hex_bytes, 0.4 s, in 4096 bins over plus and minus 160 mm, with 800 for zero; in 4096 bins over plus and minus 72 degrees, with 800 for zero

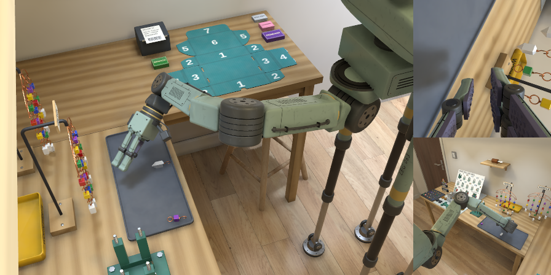R -272 902 811, -52 57 -64, -25 -82 -52, 19. Base. Camera 983, -3 71 71, 100 4 0

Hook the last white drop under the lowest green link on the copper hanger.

8866E86C1856824CCCD68800800800
